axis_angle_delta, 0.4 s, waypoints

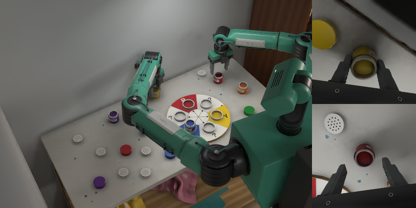R 717 -124 81, 1 0 -100, 0 -100 0, 68. L 756 207 31, 0 -1 -100, 51 -86 1, 47. Base. Camera -598 686 1465, 65 -23 -73, -38 -92 -4

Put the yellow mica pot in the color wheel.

right position: 0.0 0.0 0.0
left position: -0.2 -0.2 1.6; gripper: 3.7
base: 0.0 0.0 0.0
